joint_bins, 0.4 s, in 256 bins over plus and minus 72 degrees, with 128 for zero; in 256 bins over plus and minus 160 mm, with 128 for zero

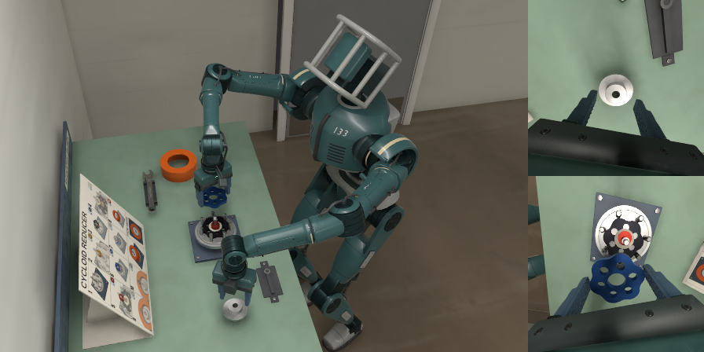R joints 108 22 -105 87 -73 83 -33, 492 -76 144, 0 0 -100, 100 7 0, 89. L joints 102 26 -118 54 -68 79 -116, 610 246 81, -1 0 -100, -64 77 1, 62. Torso joints 370. Base. Camera 1072 1039 1408, -41 -60 -68, -84 55 3

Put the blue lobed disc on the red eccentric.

124 111 130 108 128 130 123 183 128 128 128 128 128 128 128 145 128 128 128 128
